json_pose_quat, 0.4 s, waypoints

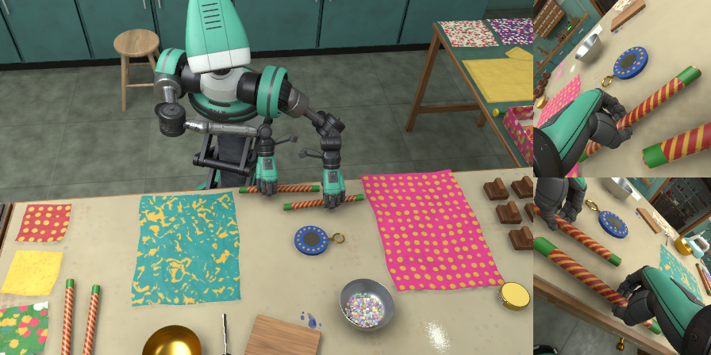R 368 279 878, 0 0 -100, 93 36 0, 19, tips 16 29 124, 21 62 125, 5 62 125, -13 61 122, -27 59 109. L 369 487 876, -1 0 -100, -93 -36 1, 19, tips 16 -28 124, 21 -62 125, 4 -62 125, -13 -60 122, -28 -59 109. Base. Camera 1511 558 2270, -64 -17 -75, -27 96 1
{"right": {"position": [0.368, 0.279, 0.878], "rotation": [0.001, -0.565, -0.825, 0.001], "gripper": 0.019, "thumb": [0.016, 0.029, 0.124], "index": [0.021, 0.062, 0.125], "middle": [0.005, 0.062, 0.125], "ring": [-0.013, 0.061, 0.122], "little": [-0.027, 0.059, 0.109]}, "left": {"position": [0.369, 0.487, 0.876], "rotation": [0.004, 0.824, -0.566, -0.005], "gripper": 0.019, "thumb": [0.016, -0.028, 0.124], "index": [0.021, -0.062, 0.125], "middle": [0.004, -0.062, 0.125], "ring": [-0.013, -0.060, 0.122], "little": [-0.028, -0.059, 0.109]}, "base": [0.000, 0.000, 0.000]}

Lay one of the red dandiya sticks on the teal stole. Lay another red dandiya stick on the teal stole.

{"right": {"position": [0.367, 0.279, 0.892], "gripper": 0.004, "thumb": [0.015, 0.049, 0.118], "index": [0.020, 0.050, 0.121], "middle": [0.005, 0.058, 0.123], "ring": [-0.012, 0.059, 0.121]}, "left": {"position": [0.369, 0.487, 0.890], "gripper": 0.004, "thumb": [0.014, -0.048, 0.118], "index": [0.020, -0.049, 0.121], "middle": [0.004, -0.058, 0.122], "ring": [-0.013, -0.057, 0.121]}}
